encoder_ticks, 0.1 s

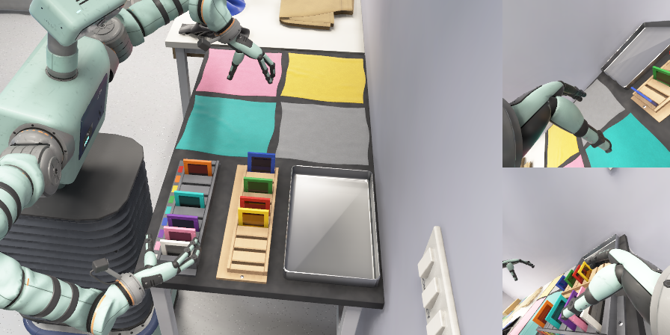R joints 19 116 -55 127 41 68 83, 387 -286 114, 3 100 0, 100 -3 -1, 81, tips 12 -10 103, 17 89 104, 3 89 105. L joints 108 69 -57 122 117 -116 116, 500 136 233, 0 0 -100, -100 0 0, 81, tips 13 10 103, 18 -89 104, 3 -90 105. Torso joints 137. Base. Camera 628 -935 973, -8 71 -70, 99 11 0
2260,3367,1423,3491,2519,2817,2994,81,12,-10,103,17,89,104,3,89,105,3281,2833,1395,3439,3380,727,3364,81,13,10,103,18,-89,104,3,-90,105,137,0,0,2048

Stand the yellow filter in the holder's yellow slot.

2263,3385,1424,3497,2521,2828,2998,81,12,-10,104,17,89,104,3,89,105,3281,2833,1395,3439,3380,727,3364,81,13,10,103,18,-89,104,3,-90,105,137,0,0,2048
